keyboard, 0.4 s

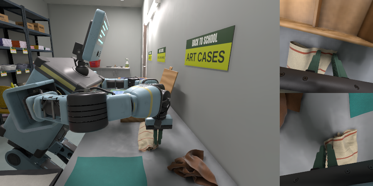R 85 364 586, 1 100 6, -100 1 -6, 7. L 97 382 801, -1 100 -3, 100 1 7, 29. Base. Camera 398, 0 23 97, 100 -2 0

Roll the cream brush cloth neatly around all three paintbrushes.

L> f6 x5
